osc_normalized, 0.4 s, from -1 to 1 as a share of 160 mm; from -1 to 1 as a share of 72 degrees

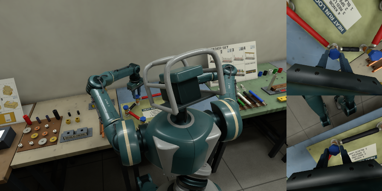R 298 -93 94, 0 0 -100, 18 98 0, 34. L 526 89 96, 0 0 -100, -54 84 0, 34. Base. Camera -394 220 822, 77 -15 -62, -23 -97 -6

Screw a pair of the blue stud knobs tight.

[-0.007, 0.000, -0.002, 0.005, -0.002, -0.653, 0.59, -0.005, 0.000, -0.004, 0.001, -0.002, -0.675, 0.59, 0.000, 0.000, 0.000]
